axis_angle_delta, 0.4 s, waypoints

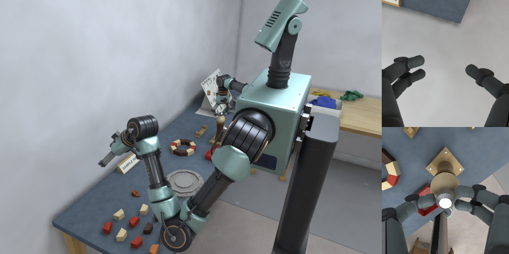R 459 -641 210, 0 0 -100, -65 -76 0, 26, tips 0 -22 129, 12 21 130, -12 20 130. L 533 276 455, 72 -4 -69, -11 98 -17, 61, tips 0 39 138, 12 -38 139, -12 -38 139. Base. Camera -75 843 1028, 39 -77 -50, -89 -46 2

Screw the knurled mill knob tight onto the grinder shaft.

right position: 0.0 0.0 0.2; rotation: 0.00 0.00 1.00 52.8; gripper: 2.7; thumb: 0.0 0.1 0.0; index: 0.0 0.0 0.0; middle: 0.0 0.1 0.0
left position: 0.0 0.0 0.0; gripper: 6.0; thumb: 0.0 -0.1 -0.1; index: 0.0 0.0 0.0; middle: 0.0 0.0 0.0
base: 0.0 0.0 0.0
